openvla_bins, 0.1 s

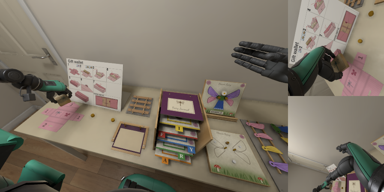R 291 -120 254, -95 -29 8, 25 -60 76, 96, tips 15 -12 123, 21 106 124, 4 106 125, -13 107 122, -28 104 102. L -456 16 539, -30 61 73, -67 41 -62, 32, tips 15 -14 124, 15 -78 125, 6 -45 63, -11 -42 56, -22 -42 51. Base. Head 17 39. Camera 520, -3 -71 -70

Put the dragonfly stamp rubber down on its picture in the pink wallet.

128 128 128 128 128 128 255 128 128 128 128 128 128 128 128 128 128 128 128 128 128 128 116 135 135 130 119 118 45 128 128 128 128 128 128 128 128 128 128 128 128 128 128 128 128 128 128 128 128
